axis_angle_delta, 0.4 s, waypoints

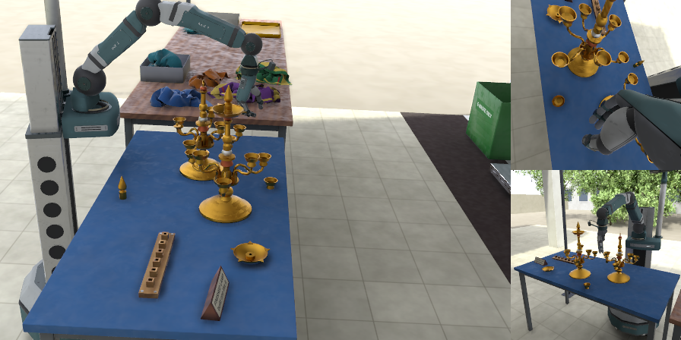R 635 -176 272, 53 23 -82, -76 -29 -58, 22, tips 15 28 124, 21 65 125, 4 65 125. Base. Camera 176 -2044 931, 22 88 -42, 97 -22 4

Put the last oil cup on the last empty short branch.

position: 1.6 -8.6 -14.3; rotation: -0.32 -0.94 0.13 2.0; gripper: 2.2; thumb: 0.0 0.0 0.0; index: 0.0 0.0 0.0; middle: 0.0 -0.1 0.0
base: 0.0 0.0 0.0
